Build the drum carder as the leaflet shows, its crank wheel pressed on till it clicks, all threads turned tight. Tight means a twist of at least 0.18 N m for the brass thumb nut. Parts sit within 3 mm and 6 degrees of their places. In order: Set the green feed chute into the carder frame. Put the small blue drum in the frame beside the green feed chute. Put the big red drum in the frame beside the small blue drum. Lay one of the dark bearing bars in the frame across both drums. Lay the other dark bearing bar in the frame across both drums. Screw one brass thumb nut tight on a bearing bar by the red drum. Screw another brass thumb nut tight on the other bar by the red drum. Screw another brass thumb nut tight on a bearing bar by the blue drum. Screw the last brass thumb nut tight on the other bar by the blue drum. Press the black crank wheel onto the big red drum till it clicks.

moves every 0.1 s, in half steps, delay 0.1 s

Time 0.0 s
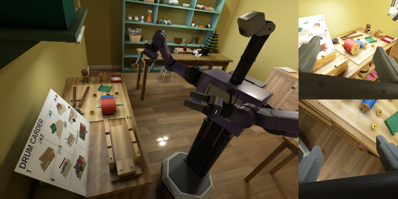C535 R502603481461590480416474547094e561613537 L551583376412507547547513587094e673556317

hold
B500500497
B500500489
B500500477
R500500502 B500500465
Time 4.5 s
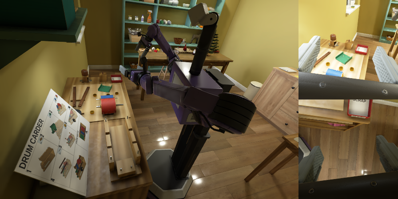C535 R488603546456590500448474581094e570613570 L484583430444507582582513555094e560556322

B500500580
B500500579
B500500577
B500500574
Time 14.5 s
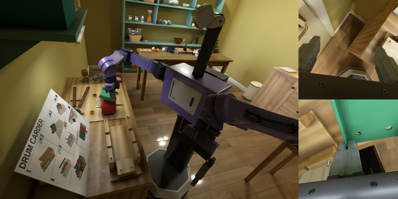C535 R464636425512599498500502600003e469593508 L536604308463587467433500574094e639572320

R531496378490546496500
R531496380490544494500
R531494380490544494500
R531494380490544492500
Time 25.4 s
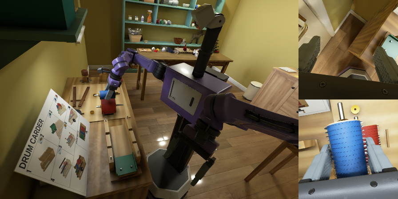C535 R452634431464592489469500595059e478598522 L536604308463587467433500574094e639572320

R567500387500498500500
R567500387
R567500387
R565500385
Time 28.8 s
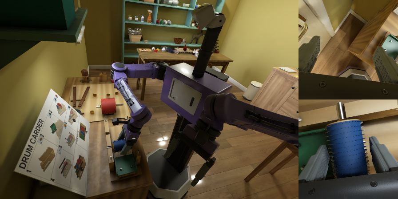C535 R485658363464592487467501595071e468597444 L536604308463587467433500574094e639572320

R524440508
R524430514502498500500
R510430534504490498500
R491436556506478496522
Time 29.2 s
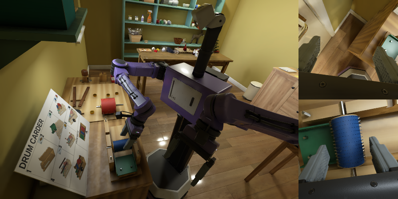C535 R488647364464592487467500594071e468592445 L536604308463587467433500574094e639572320

R469454574504466494500
R457468582504460494500
R453482581500456498500
R457490574498456500500
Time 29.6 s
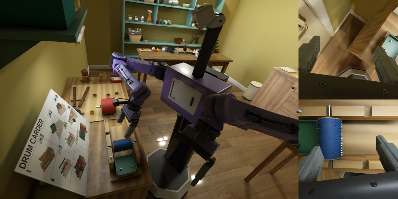C535 R484639377470594482448500586093e464587459 L536604308463587467433500574094e639572320

R459494570498456502500
R459496570500456502500
R457496574504456504500
R455496576506456506500
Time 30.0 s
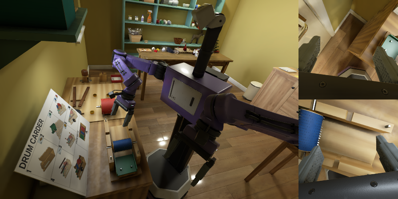C535 R476638390475593473427500568093e462590481 L536604308463587467433500574094e639572320

R455494578508458510500
R455496578512458510500
R455496578512458510500
R455496576512458508500
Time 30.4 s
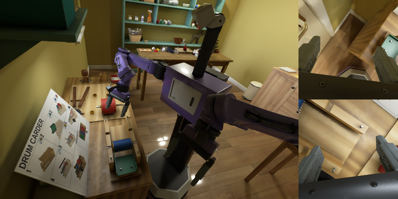C535 R468637404477593472412492546093e466592500 L536604308463587467433500574094e639572320

R459496574508458502500
R463496570506458494500
R467496564504458488500
R471496558502458484500
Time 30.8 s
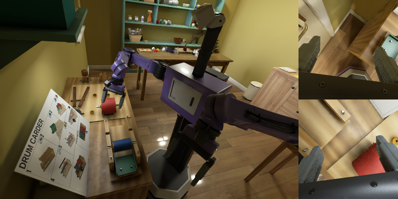C535 R461637417485595471403491521093e473595515 L536604308463587467433500574094e639572320

R475496554500460480500
R477496552498460478500
R477498554496460478500
R473500558496460480500
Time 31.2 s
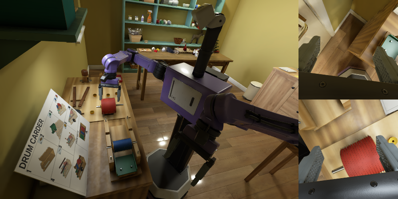C535 R457636427504595469400503496093e478598523 L536604308463587467433500574094e639572320

R467504566494462484500
R463508572494464490500
R467510564494470494500
R475510548494478498500
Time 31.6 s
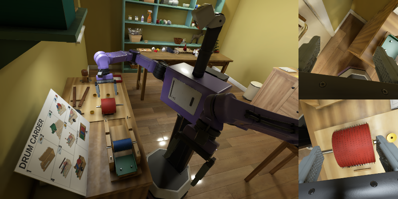C535 R451637439520593468404511473093e482600527 L536604308463587467433500574094e639572320

R486506526
R494504510500494500500
hold
R500500500
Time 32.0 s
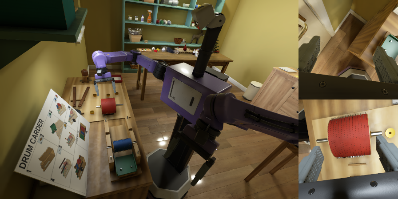C535 R449638444523592468407511466093e484602529 L536604308463587467433500574094e639572320

R500500500500500500500
hold
R502508498
R504516496
R506520494
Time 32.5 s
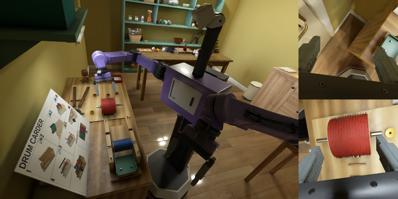C535 R449638444523592468407512466093e484602529 L536604308463587467433500574094e639572320

R506520492
R506526490
R506530488
R506524492
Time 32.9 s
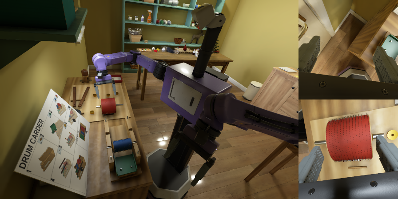C535 R450642443523592468407512466093e484602529 L536604308463587467433500574094e639572320

R506516496
R508508500
R508504500500502502500
R506506500498504506500
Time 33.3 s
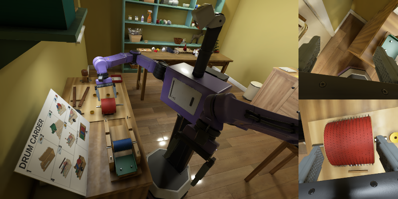C535 R451646442523592468407512465093e484602529 L536604308463587467433500574094e639572320

R504508498496506512500
R504512496494506514500
R504512494494506514500
R502516494496504510500
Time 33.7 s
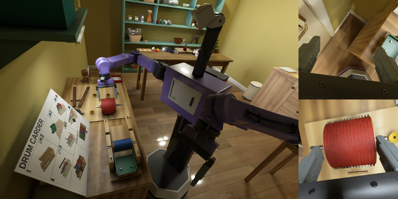C535 R451647441517592466405505468094e487603531 L536604308463587467433500574094e639572320

R500516494
R500516494
R500512494500500500500
hold
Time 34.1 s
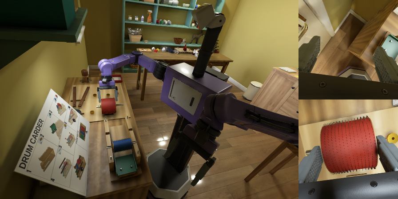C535 R451650440512593464405500470093e488604532 L536604308463587467433500574094e639572320

hold
hold
R500498500500500500488
hold
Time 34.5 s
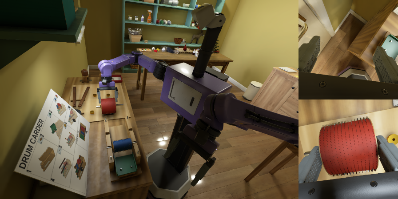C535 R452651440511593464405500470093e488604532 L536604308463587467433500574094e639572320

hold
hold
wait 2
R500480498
R504458494
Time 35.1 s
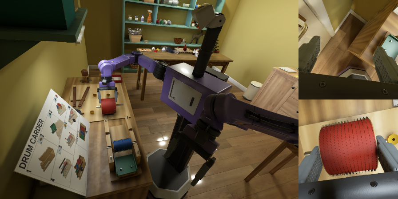C535 R451651440512593464405500470091e488604532 L536604308463587467433500574094e639572320

R512428478
R522408464
R527394452
R529394442
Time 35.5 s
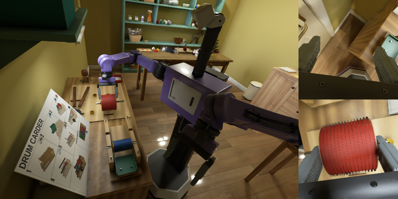C535 R454638436512593464405500470091e485602530 L536604308463587467433500574094e639572320

R537412428
R545434414498498500500e449466437
R553456401
R555468393
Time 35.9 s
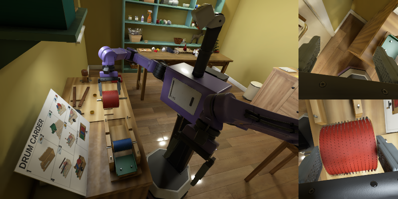C535 R460624422512593464405500470091e477596521 L536604308463587467433500574094e639572320

R557474391500498500500
R557480391
R557492393
R555508395
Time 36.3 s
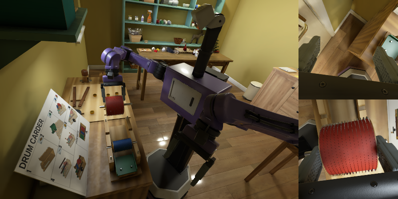C535 R469620403512593465405501469091e468590506 L536604308463587467433500574094e639572320

R549534407
R539552422498498500500
R529554444
R520540464e492516460
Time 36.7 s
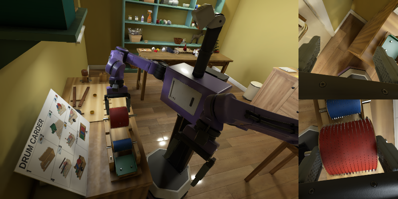C535 R478626386512593464405500468091e464587490 L536604308463587467433500574094e639572320

R510522482
hold
hold
hold
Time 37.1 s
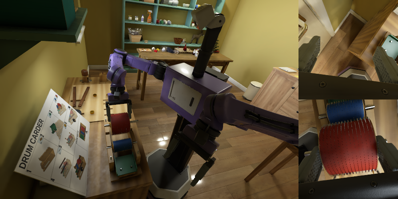C535 R479631383513593464405500468091e462589485 L536604308463587467433500574094e639572320

R500516500
R500538500
R500558500
R500562502
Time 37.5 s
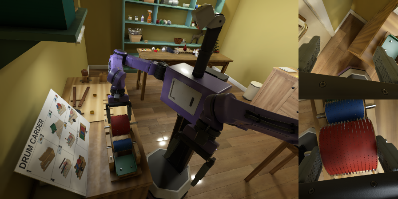C535 R479635382513592464405500468091e462591485 L536604308463587467433500574094e639572320

R500554502
R502538502
R500526502
R502520502
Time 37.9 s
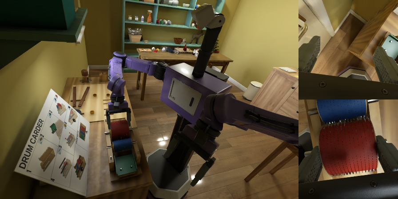C535 R479645382513592464405500468091e462594485 L536604308463587467433500574094e639572320

hold
hold
R500498502
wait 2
R500500500500500500510
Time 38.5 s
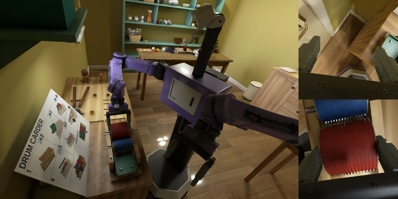C535 R479647383512592464405500468091e462595486 L536604308463587467433500574094e639572320

hold
R500490504
R496472512
R490452524
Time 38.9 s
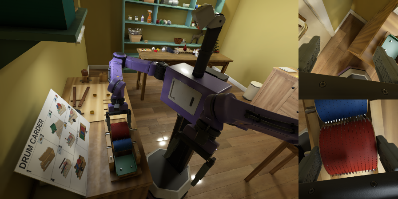C535 R479647383512592464405500468094e462595486 L536604308463587467433500574094e639572320

R480442538502502500500
R465454558506502504500
R445482581510504508500
R427506595512506516486
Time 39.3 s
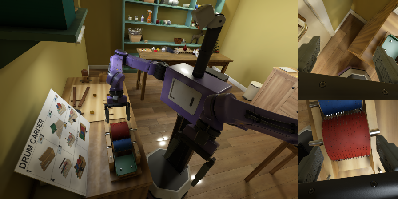C535 R476638389511593465405500468094e463592492 L536604308463587467433500574094e639572320

R417518601512510526500
R413518601512512534480
R413516599512514540500
R413514599512514542486
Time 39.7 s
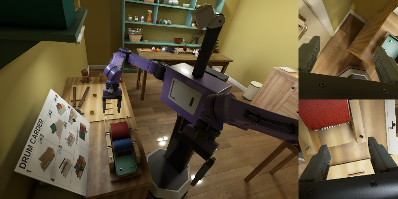C535 R463640406497596471404489473066e468593506 L536604308463587467433500574094e639572320

R411514603512514540500
R409514607512512534486
R409514609512510528500
R411514607514508522500
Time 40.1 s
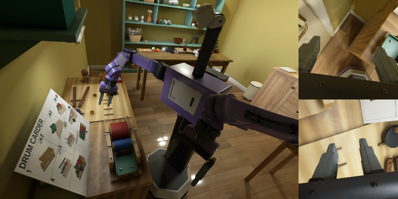C535 R447642424473594479407469479038e475597519 L536604308463587467433500574094e639572320

R413514607514506518500
R415516607516504510500
R417516609518506504500
R419516611522508496500
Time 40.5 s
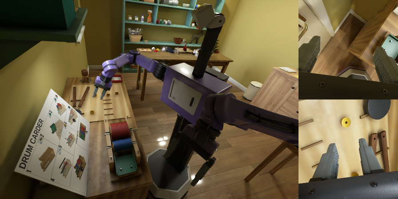C535 R432644443462592487410461480038e483602528 L536604308463587467433500574094e639572320

R421516611526508490500
R425516607530510482500
R433516601532512476500
R439514593534512474500
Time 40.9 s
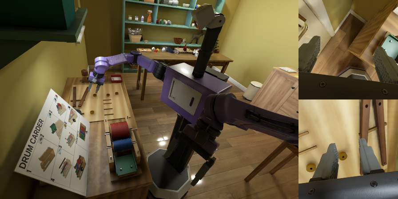C535 R419647463468595502407469479038e485603530 L536604308463587467433500574094e639572320

R445512589534512472500
R445514589534512472500
R443518591534512472500
R441528591530512478500e459492450
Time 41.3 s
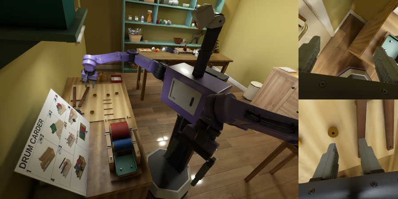C535 R409650480486596522402490482038e479600523 L536604308463587467433500574094e639572320

R441542587526510488500
R447550573520506496500
R459544556514502502500
R472530536
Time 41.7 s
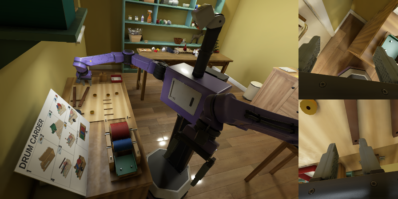C535 R399656495498593538401503488038e473599515 L536604308463587467433500574094e639572320

R486516516504500504500
R496506504502500502500
R500502500
R500500500
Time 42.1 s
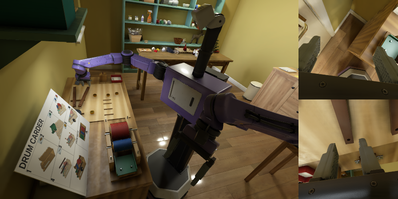C535 R395660500497591541401502488038e472600514 L536604308463587467433500574094e639572320

hold
R500506504
R498518510
R498532516
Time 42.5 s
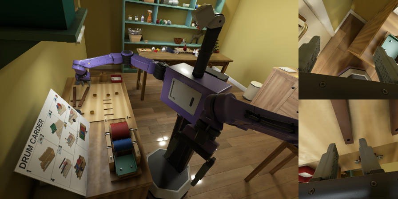C535 R395661500497591541401502488038e472600514 L536604308463587467433500574094e639572320

R498544520
R498546522
R498540518
R500526512
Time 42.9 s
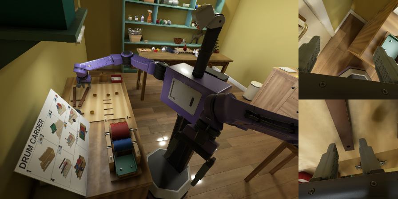C535 R395668503497591541401502488038e472601514 L536604308463587467433500574094e639572320

hold
hold
R500500500
R500500500500502500473
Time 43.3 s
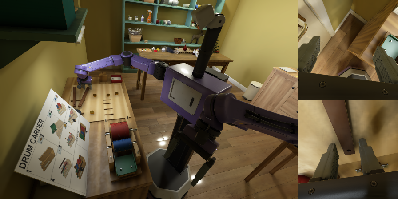C535 R395671504497591541401502488038e472602514 L536604308463587467433500574094e639572320

hold
hold
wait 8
R504478496500502500500
R508452490498506502500
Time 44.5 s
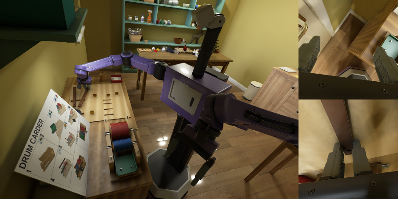C535 R395671504497591541401502489019e472602514 L536604308463587467433500574094e639572320

R522422476494518506500
R538404462490530510500
R549398447486538512500
R553406441486542510500
